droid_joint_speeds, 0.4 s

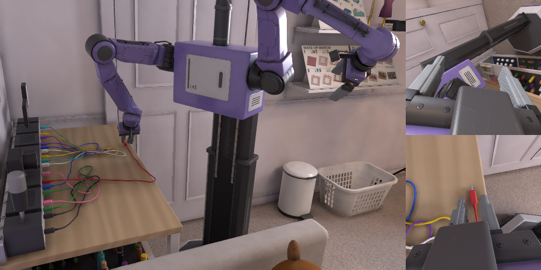R joints 105 15 -18 136 -122 -40 -111, 118 -458 41, -31 -54 -79, -87 49 0, 25. L joints 157 -6 -90 124 30 -119 63, 34 438 455, -47 -57 -67, 69 24 -69, 94. Torso joints 837. Base. Camera 1177 722 675, -77 -53 -36, -59 81 5

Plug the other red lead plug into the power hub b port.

[-0.11, 0.07, 0.00, -0.10, -0.07, -0.02, 0.04, 0.74, 0.00, 0.01, 0.00, 0.00, 0.00, 0.00, 0.00, 0.00, 0.000, 0.000, 0.000, 0.000]
